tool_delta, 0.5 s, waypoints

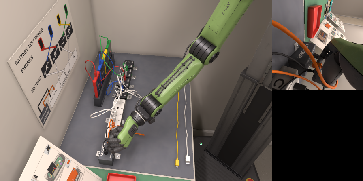R -113 757 443, -89 46 3, -4 -3 -100, 3, tips 16 34 107, 18 58 109, 7 45 63, -10 43 56. Base. Camera 824, 0 73 69, 100 0 0

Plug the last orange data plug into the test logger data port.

R507498503499500501497t504522487i505479485m500500500r500499500 B500500500
